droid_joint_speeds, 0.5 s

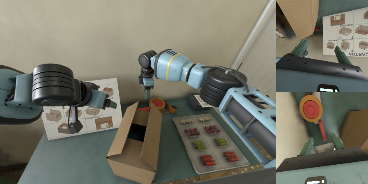R joints 98 13 -91 50 89 -86 -52, 609 -135 184, 0 0 -100, -100 0 0, 60. L joints 96 37 -76 128 62 -86 64, 435 77 308, 53 -25 -81, 41 91 -1, 90. Torso joints 505. Base. Head -9 40. Camera 114 -13 620, 76 -11 -64, -15 -99 0

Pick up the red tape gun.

[-0.35, -0.17, -0.09, -0.39, -0.09, 0.35, -0.19, 0.46, 0.00, 0.00, 0.00, 0.00, 0.00, 0.00, 0.00, 0.18, 0.001, 0.000, 0.000, 0.000, 0.00, 0.00]
